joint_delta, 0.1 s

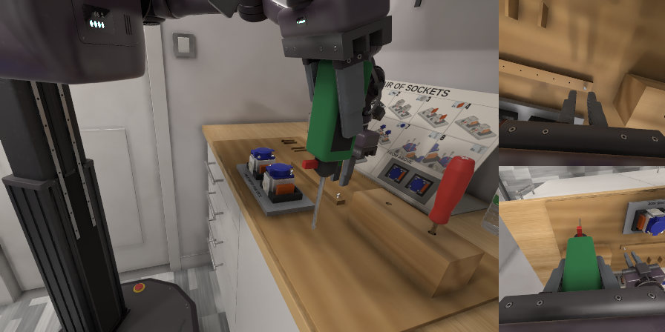R joints 118 48 -110 104 -68 9 118, 555 -181 256, 30 17 -94, -49 87 0, 42. L joints 95 -2 -129 46 -63 29 3, 622 65 70, 0 0 -100, 64 -77 0, 17. Torso joints 836. Base. Camera 512 -476 317, -17 90 -41, 98 21 5

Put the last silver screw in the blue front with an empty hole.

R500501500503500499501490 L469462468418508536382500 T502 B500500500
